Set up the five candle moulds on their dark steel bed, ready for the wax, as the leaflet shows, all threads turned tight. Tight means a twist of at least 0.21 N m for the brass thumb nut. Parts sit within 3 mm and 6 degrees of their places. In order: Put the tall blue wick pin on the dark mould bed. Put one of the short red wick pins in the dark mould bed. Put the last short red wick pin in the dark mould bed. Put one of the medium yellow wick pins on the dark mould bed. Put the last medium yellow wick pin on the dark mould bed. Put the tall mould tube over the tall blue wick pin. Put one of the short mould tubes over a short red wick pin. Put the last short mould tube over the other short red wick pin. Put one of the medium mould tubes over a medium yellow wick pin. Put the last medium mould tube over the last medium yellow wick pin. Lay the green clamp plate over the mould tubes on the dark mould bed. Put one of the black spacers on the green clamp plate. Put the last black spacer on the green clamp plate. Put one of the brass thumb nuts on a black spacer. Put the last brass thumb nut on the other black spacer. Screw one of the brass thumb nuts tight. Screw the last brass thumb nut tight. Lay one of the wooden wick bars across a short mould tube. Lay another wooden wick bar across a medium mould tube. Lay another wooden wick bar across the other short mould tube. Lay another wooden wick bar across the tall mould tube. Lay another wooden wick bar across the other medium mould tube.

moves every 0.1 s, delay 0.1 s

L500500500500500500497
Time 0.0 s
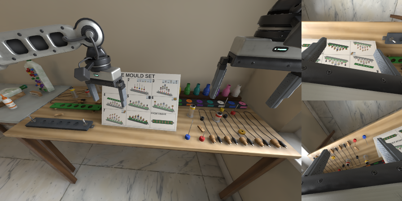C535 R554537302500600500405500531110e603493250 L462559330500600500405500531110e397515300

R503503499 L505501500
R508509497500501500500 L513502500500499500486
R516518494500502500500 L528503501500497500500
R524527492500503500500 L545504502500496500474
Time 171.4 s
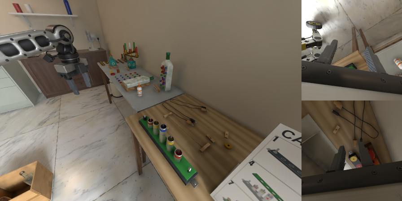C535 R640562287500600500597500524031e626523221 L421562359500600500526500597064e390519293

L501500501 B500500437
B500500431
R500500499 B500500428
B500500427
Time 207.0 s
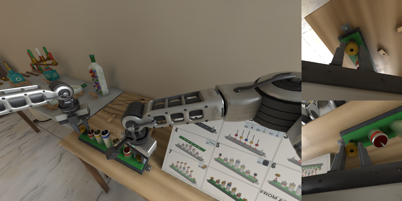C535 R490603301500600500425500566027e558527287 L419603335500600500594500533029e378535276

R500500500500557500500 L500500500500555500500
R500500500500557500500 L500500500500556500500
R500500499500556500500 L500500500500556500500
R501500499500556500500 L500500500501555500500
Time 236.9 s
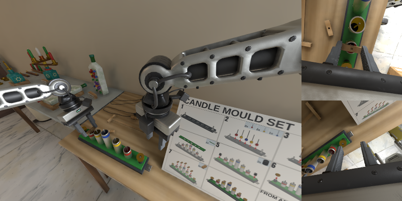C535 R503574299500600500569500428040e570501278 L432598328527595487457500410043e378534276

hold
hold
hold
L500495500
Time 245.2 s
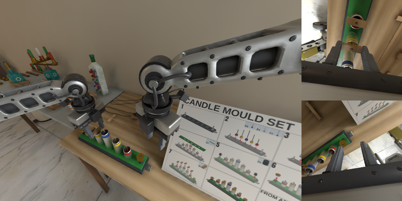C535 R503574299500600500569500428040e570500278 L443593323500600500544500590055e383544284

hold
L500495500
L500487500
L505476503500504501500
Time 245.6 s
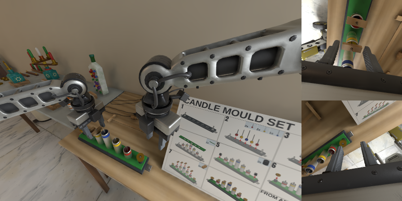C535 R503574299500600500569500428040e570500278 L443591323501600500544500590055e383544284

L514466507500511500500
R500500500 L526470513500520500500e525509534
L537485519500530500500e532504540
L544496523500537500503e535496540
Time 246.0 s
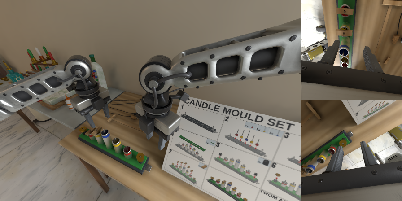C535 R503574299500600500569500428040e570500278 L451579327500600500563500578055e389547293

L546500523500539500500e535487536
L546500523501538500500e536485532
L547500524501538499500e540488529
L547501524501538499500e541493525
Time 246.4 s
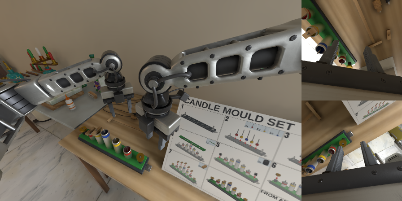C535 R503574299500600500569500428040e570500278 L472578337500600500596501530058e405542309

L546503524501538499500
L545508524500538500503
L544516523500537500500
L539526520501532499500
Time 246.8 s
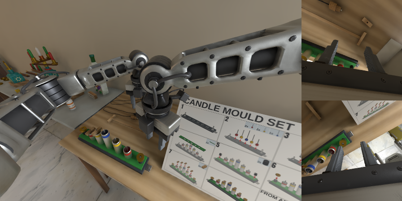C535 R503574299500600500569500428040e570500278 L492581348499600499596501472061e425541319

L529535515501524499500
L519540510501515499500
L510542505500508499500
L505537502500504499500
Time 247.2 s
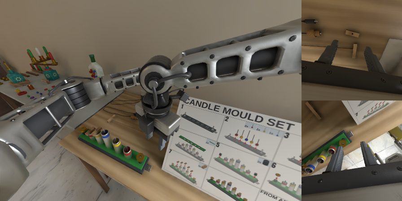C535 R503574299500600500569500428040e570500278 L504596353500600500582500443061e439545321

L501528501
L500517500
L500507500
hold
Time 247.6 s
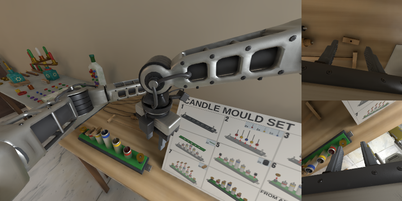C535 R503574299500600500569500428040e570500278 L504606354500600500581500441061e440551320

hold
L500506500
L499512501
L499517500
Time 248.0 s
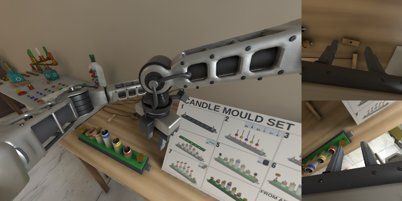C535 R503574299500600500569500428040e570500278 L504608354500600500581500441061e440551320

L500519500500501500500
L500515500
L500509501
L500505500
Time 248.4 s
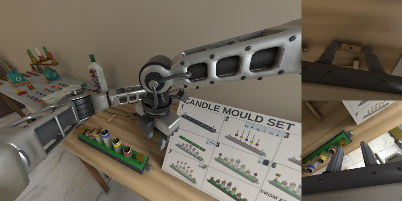C535 R503574299500600500569500428040e570500278 L504615354500600500580500440061e441554320

hold
hold
L499499500500500500460
L499499500500500500460
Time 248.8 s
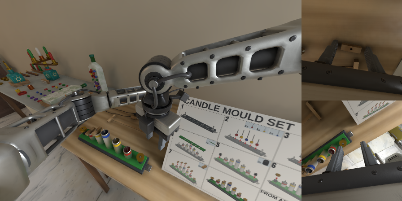C535 R503574299500600500569500428040e570500278 L504616354500600500580500440061e441555319

L500500500500500500460
L500500500500500500490
L500500500500500500490
L500500500500500500490
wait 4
R500491500 L500492500
R500480500 L500483499500501500500
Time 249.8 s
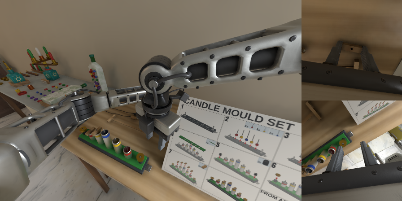C535 R503574299500600500569500428040e570500278 L504616354500600500580500440043e441555319

R502465501 L496471493500506500500
R505454502 L491464484500513500500
R514449505 L485467473500522500500
R525452509500501500505 L480475464500530500500
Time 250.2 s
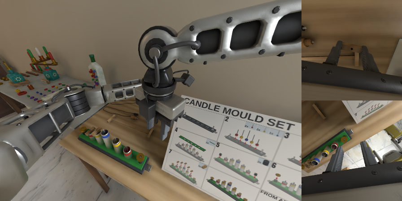C535 R504560299500600500569500428040e571495274 L502604350500600500574500432043e436550320

R539463515500502500500 L477479459499534501500
R550475520500502500503 L477479458499535501500
R557487523500502500500 L478479459499535500500
R560496523500503499504 L477479459499534500500
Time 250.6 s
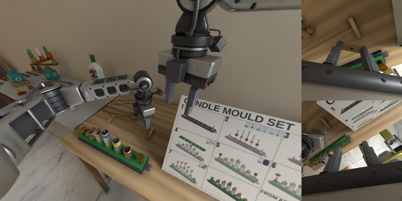C535 R521543305500600500568501426048e582492267 L492593334500600501533501406043e422546317

R562500524500503499500 L477479459499534501500
R562500524500502500504 L478480459500534501500
R562500524500502500500 L479488462500532500500
R561502524500503499503 L482498467499527500500
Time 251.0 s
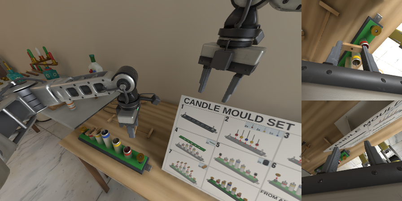C535 R548542316499600500565500424056e596497262 L482584316500600501482501402043e411542313

R560508524500503499500 L490508480499516500500
R558516523 L497514494499506500500
R550531520500502499500 L500511500
R538546515e510520501
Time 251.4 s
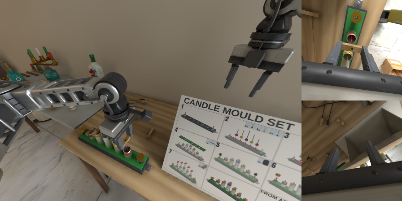C535 R575545326499600500562500422059e602503260 L477586307500600500457500410043e405543309

R522555509501501500500
R510554505501501500503
R503541502
R499526500
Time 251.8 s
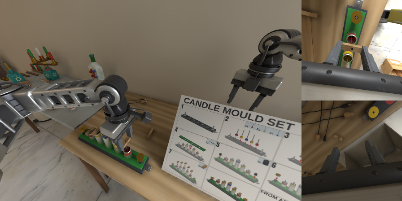C535 R586567330500600500561500420062e606513261 L477587307500600500457500410043e405543309

R499512500
hold
hold
hold
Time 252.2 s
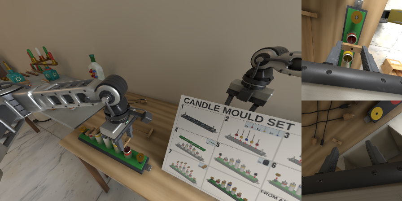C535 R586574330500600500560500420062e607516261 L477587307500600500457500410043e405543309

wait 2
L499507500
L499513501
L499514501
L499513500e498502498
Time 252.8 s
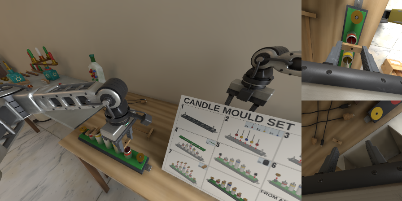C535 R586574330500600500560500420062e607516261 L477590307500600500457500410043e405544309

L500512500
L500510500
L500512500
L500512500
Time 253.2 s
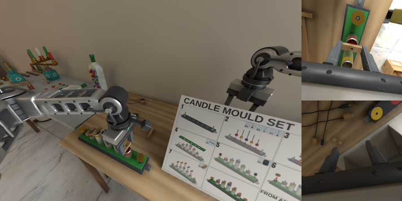C535 R586574330500600500560500420062e607516261 L477596307500600500457500410043e404546308

L500507500
hold
L500502500
hold
L500502500500500500512
